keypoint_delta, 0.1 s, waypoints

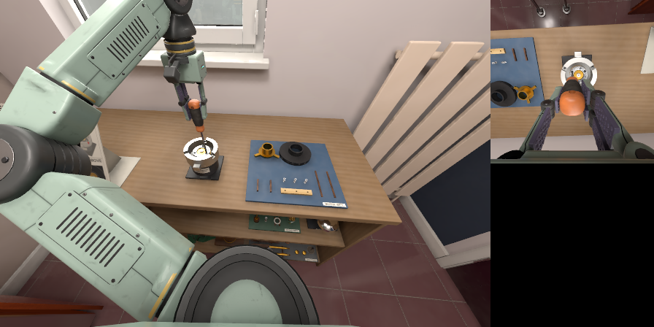R -142 254 432, 0 100 0, -99 0 13, 31. Base. Camera 520, 0 74 67, 100 0 0

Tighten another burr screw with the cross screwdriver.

R500502500489500502508500499 B500500500
